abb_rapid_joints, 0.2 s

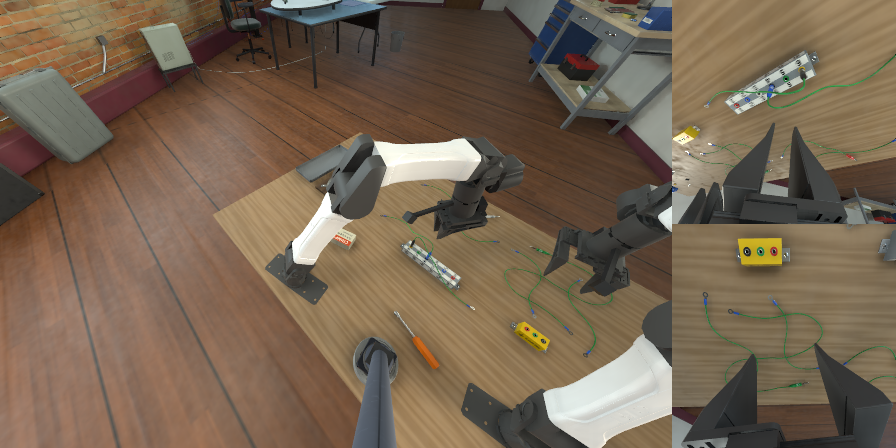R joints 0 24 76 80 89 1, 398 -294 118, 1 1 -100, 1 100 2, 75. L joints 44 31 64 73 88 -9, 357 12 123, 12 -18 -98, 80 59 -1, 24. Camera -99 42 637, 49 34 -80, 57 -82 0
T_ROB_R: MoveAbsJ [0.4,24.2,75.8,79.5,89.2,1.2], vmax, fine, tool0;
T_ROB_R: g_MoveTo 75.0;
T_ROB_L: MoveAbsJ [44.2,30.6,64.4,72.6,87.6,-9.1], vmax, fine, tool0;
T_ROB_L: g_MoveTo 24.0;

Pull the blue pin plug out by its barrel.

T_ROB_L: MoveAbsJ [48.4,33.2,61.5,71.2,87.4,-11.8], vmax, fine, tool0;
